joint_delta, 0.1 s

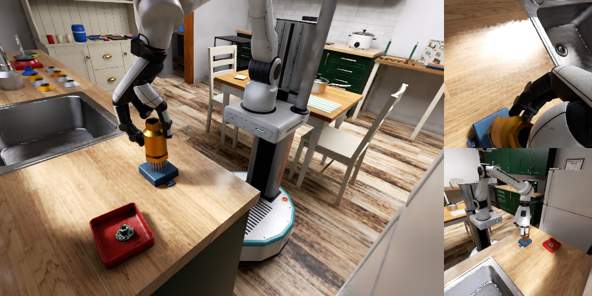R joints -7 23 86 -37 77 51, 668 61 136, -18 32 -93, 48 -80 -37, 55, tips 20 27 177, 34 102 178, 8 104 178, -14 60 79, -31 59 73. Torso joints 534. Base. Camera 946 528 449, -65 -53 -55, -67 74 7

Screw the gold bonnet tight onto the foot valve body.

R490527460459620722485t506536491i498485497m500482494r500500500l501500500 B500500500
